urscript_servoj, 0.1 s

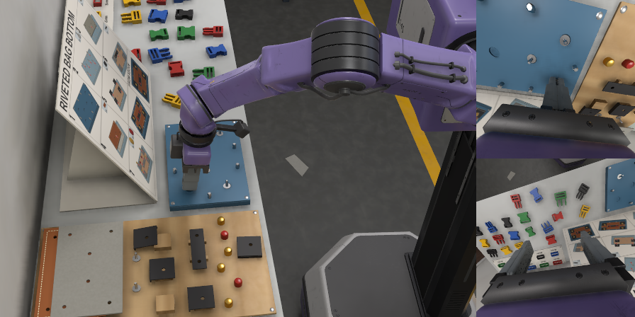R joints 141 12 12 71 7 -86 32, 598 -266 1104, 0 0 -100, 0 100 0, 94. L joints 120 15 31 91 -47 -49 67, 562 151 886, 14 2 -99, -7 100 1, 4. Torso joints 770. Base. Camera 510 1043 1848, -3 -70 -71, -100 4 1
servoj([2.4597, 0.2078, 0.2091, 1.2411, 0.1280, -1.4963, 0.5667]) # right
rq_move(0) # right
servoj([2.0953, 0.2685, 0.5459, 1.5857, -0.8121, -0.8610, 1.1721]) # left
rq_move(245) # left
set_torso([0.770])
set_base([0.000, 0.000, 0.0000])

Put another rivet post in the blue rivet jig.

servoj([2.4606, 0.2079, 0.2090, 1.2423, 0.1279, -1.4959, 0.5667]) # right
servoj([2.0863, 0.2755, 0.5487, 1.5838, -0.8065, -0.8600, 1.1620]) # left
rq_move(255) # left
set_base([0.000, 0.000, 0.0002])
